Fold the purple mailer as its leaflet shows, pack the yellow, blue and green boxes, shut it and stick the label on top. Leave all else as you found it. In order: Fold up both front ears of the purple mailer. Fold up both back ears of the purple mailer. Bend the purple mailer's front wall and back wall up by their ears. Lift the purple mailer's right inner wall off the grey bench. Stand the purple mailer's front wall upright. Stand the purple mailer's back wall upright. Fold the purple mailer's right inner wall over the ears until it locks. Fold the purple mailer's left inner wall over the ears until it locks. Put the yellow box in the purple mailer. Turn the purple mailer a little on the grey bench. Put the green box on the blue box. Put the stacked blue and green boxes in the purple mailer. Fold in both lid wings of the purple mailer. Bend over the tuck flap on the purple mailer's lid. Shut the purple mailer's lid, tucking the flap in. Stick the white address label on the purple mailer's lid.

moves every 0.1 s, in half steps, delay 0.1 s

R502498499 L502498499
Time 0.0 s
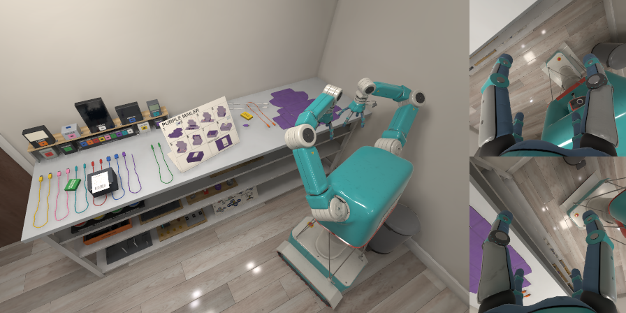C546 R669695517500600499425499434126t500427623i572500623m500572623r428500623e739662517 L609680474499600500575500566126t500573623i573500623m500427623r427500623e566642418

R502492499 L502492499
R501476497e497494508 L503478496e494498510
R503460496501500502500e496484513 L504460496501500502500e491490513
R504452498e496474511 L501450497e495480512
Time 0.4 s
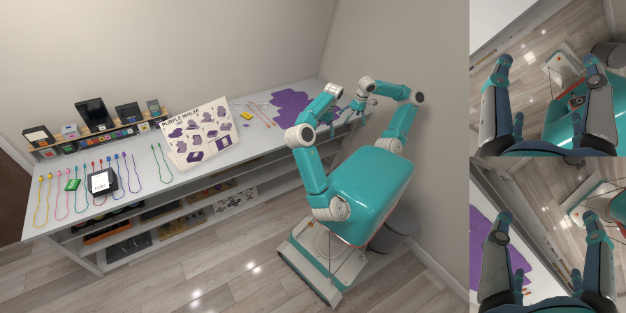C546 R669691516500600499425499434126t500427623i572500623m500572623r428500623e738662517 L609677474499600500575500566126t500573623i573500623m500427623r427500623e566642419

R502444499e493468508 L502444499e500476509
R499448498502500499500e491468509 L500448500e502474508
R499454498e493468508 L500456500e500472504
R500458500e495472507 L500460500e498474505
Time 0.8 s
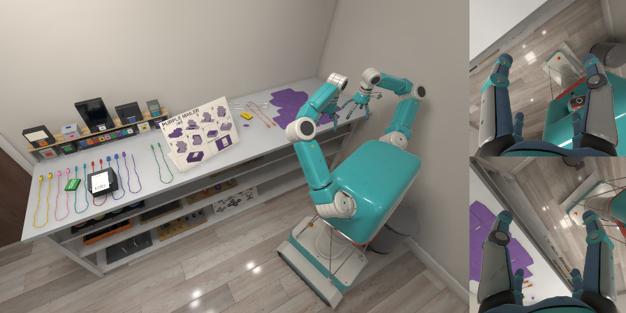C546 R669680516500600500425500434126t500427623i572500623m500572623r428500623e737655520 L609665474499600501575501566126t500573623i573500623m500427623r427500623e566637421

R500466500e496476509 L500466500e496476506
R500480500e496488509 L500480500499500498500e494488505
R500494500e496500509 L500494500e496500504
R500498500499500498500 Le497506504
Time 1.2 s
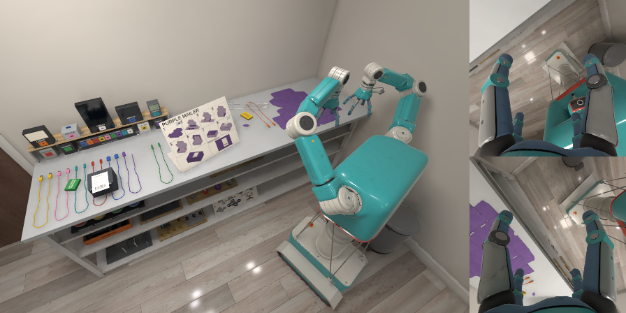C546 R669675517500600500425500434126t500427623i572500623m500572623r428500623e736650522 L609660474500600500575500566126t500573623i573500623m500427623r427500623e565632422

hold
hold
hold
hold
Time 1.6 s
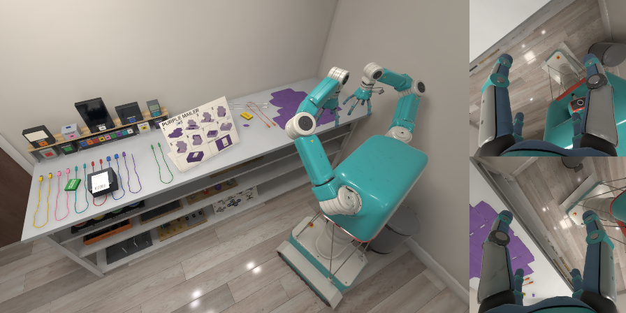C546 R669675517501600499425500434126t500427623i572500623m500572623r428500623e735650522 L609660474500600500575500566126t500573623i573500623m500427623r427500623e565633423

hold
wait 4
B501500496
B505500486
B511500470
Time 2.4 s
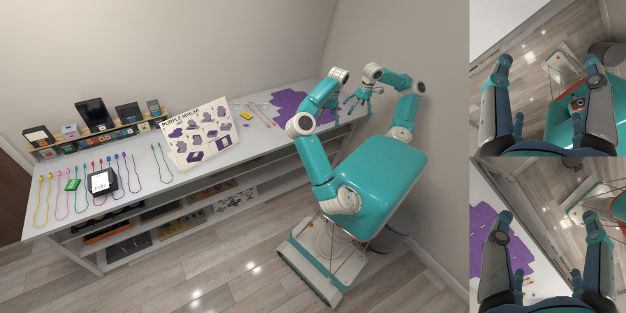C546 R669675517500600499425500434126t500427623i572500623m500572623r428500623e735650522 L609660475500600500575500566126t500573623i573500623m500427623r427500623e565632423

L503498501 B516499454
R503500501 B519497443
B522496438
B525493440
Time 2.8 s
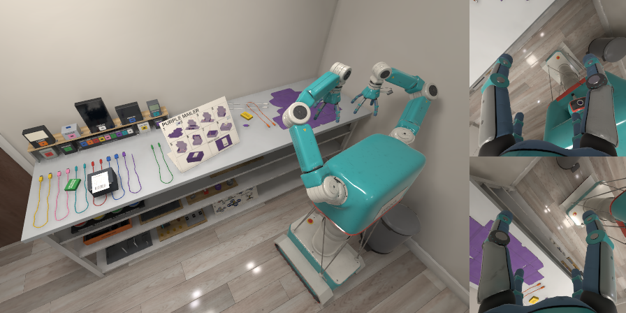C546 R683675518500600499415500448126t500427623i572500623m500572623r428500623e746650515 L616660487500600500585500553126t500573623i573500623m500427623r427500623e564632440

L501498502 B525491447
R499498503 B523490455
B520488465
B516486477
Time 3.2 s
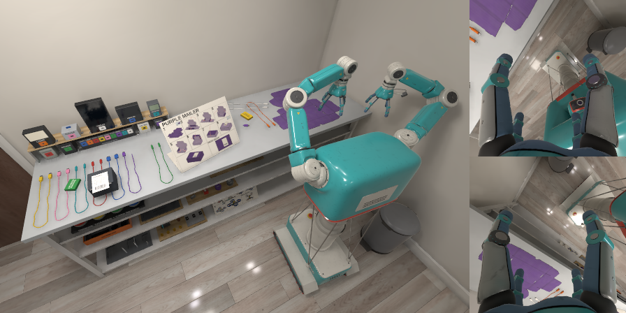C546 R699675518500600499406500467126t500427623i572500623m500572623r428500623e762650500 L628660502500600500594500533126t500573623i573500623m500427623r427500623e567632468

B511485490
R497498499 L496496497 B506483504
B507483508
R500496496 B518483505
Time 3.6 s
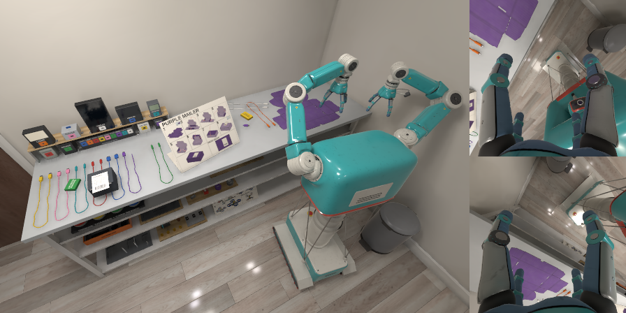C546 R702675520500600499404500472126t500427623i572500623m500572623r428500623e765650496 L630660507500600500596500528126t500573623i573500623m500427623r427500623e568632478

L504500500 B533483508
R500502509 B545485517
B552486520
B554487521
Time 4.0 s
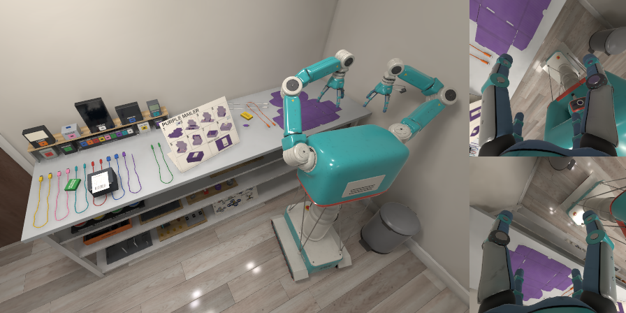C546 R701675533500600499403500474126t500427623i572500623m500572623r428500623e763650505 L628660522500600500597500525126t500573623i573500623m500427623r427500623e567632492

R502496495501500502500 L502496495 B550488522
L500496496 B540488523
B526488523
hold
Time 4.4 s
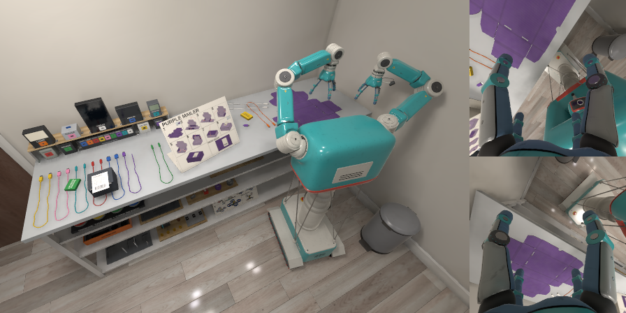C546 R696675551499600499403499475126t500427623i572500623m500572623r428500623e759650524 L624660540500600500597500525126t500573623i573500623m500427623r427500623e562632512

hold
hold
hold
hold
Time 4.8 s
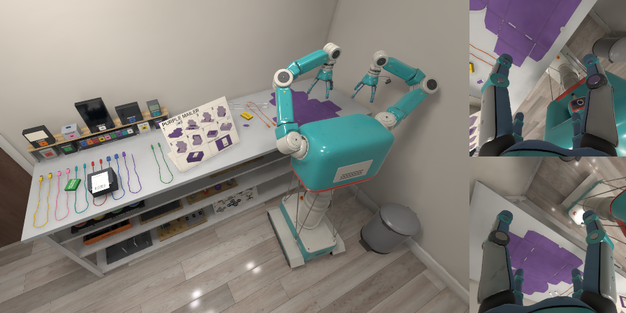C546 R693675553499600499404499471126t500427623i572500623m500572623r428500623e756650531 L621660540500600500596500529126t500573623i573500623m500427623r427500623e559632511

hold
hold
hold
hold
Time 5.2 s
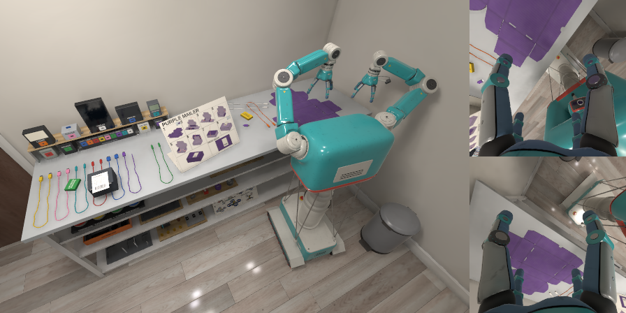C546 R693675554499600499404499471126t500427623i572500623m500572623r428500623e756650531 L621660540500600500596500529126t500573623i573500623m500427623r427500623e559632511

R497518513501490502500t500502500i498500500m500498500r502500500 L497508499500490500500t500497500i497500500m500503500r503500500e493494495 B500500500
R496542527500476504500t500511500i489500500m500489500r511500500 L496520500499476498500t500489500i489500500m500511500r511500500e487490491
R493564539499464507500t500512500i488500500m500488500r512500500 L493530499496464497500t500488500i488500500m500512500r512500500e479496495
R490582555499456507500t500511500i489500500m500489500r511500500 L488538504496456497500t500489500i489500500m500511500r511500500
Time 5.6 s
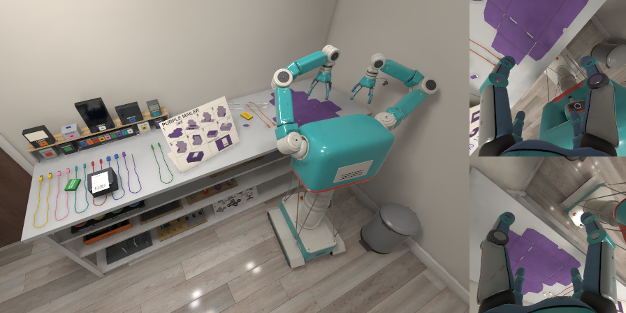C546 R692681558497600499409497459119t500433624i566500624m500566624r434500624e756652531 L620663540500600500591500541119t500566624i566500624m500434624r434500624e558631510

R490588559502452508500t500507499i490500499m500490499r510500499 L485544505496452497500t500493500i489500500m500511500r511500500
R489590557503452510500t500506500i489500500m500489500r511500500 L487544502496450497500t500494500i489500500m500511500r511500500
R489588557500452509500t500505500i489500500m500489500r511500500 L489542501496450497500t500495500i489500500m500511500r511500500
R490588559500450509500t500506500i488500500m500488500r512500500 L487542502496450497500t500495500i489500500m500511500r511500500
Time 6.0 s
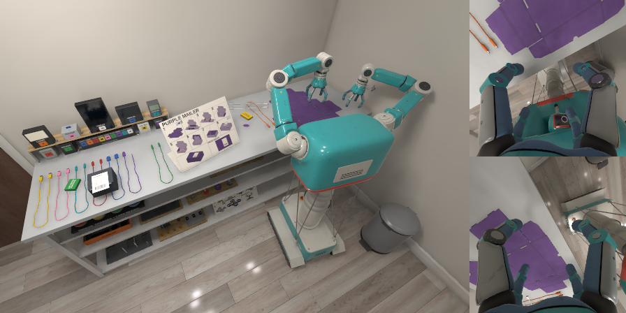C546 R689702571491600497429491430096t500444623i553500623m500553623r447500623e756659535 L617673541503600498570499571096t500556624i553500624m500447624r447500624e552633511

R490590561503450510500t500507500i489500500m500489500r511500500 L486542503496450497500t500494500i489500500m500511500r511500500
R490586556503454510500t500508500i489500500m500489500r511500500 L489542501498452496500t500492500i489500500m500511500r511500500
R492572547501460506500t500508500i488500500m500488500r512500500 L489544501498450496500t500491500i488500500m500512500r512500500
R493554535502470504500t500508500i488500500m500488500r512500500 L488542504496450497500t500491500i488500500m500512500r512500500
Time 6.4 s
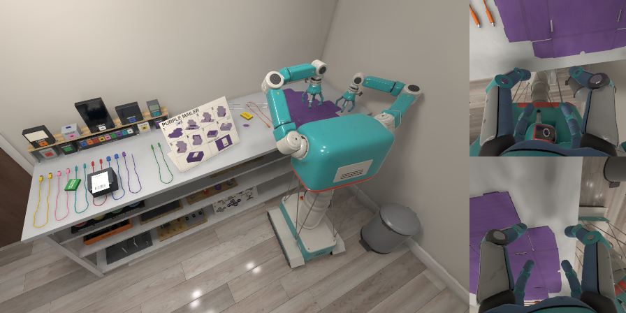C546 R687722584486599493459487410076t500452623i541500623m500541623r459500623e753668542 L615684542507600498539499592076t500549624i541500624m500459624r459500624e547635511

R494528519502484504500t500509500i488500500m500488500r512500500 L487542502496450497500t500492500i488500500m500512500r512500500
R498506505501494502500t500512500i489500500m500489500r511500500 L487542502496452497500t500489500i489500500m500511500r511500500
Rt500512500i494500500m500494500r506500500 L487544500496452497500t500488500i494500500m500506500r506500500
Rt500512500i495500500m500495500r505500500 L487542502496450497500t500487500i495500500m500505500r505500500
